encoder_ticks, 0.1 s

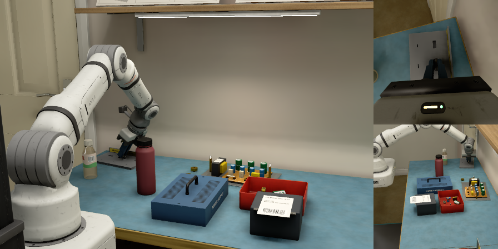R joints -8 61 66 43 50 80, 763 211 29, 10 54 -84, 99 -17 1, 9. Torso joints 479. Base. Camera -681 -627 546, 90 36 -24, 37 -93 -2
1962,2745,2797,2533,2621,2958,9,479,0,0,2048

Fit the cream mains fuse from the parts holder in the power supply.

1962,2745,2796,2533,2621,2958,0,479,0,0,2048
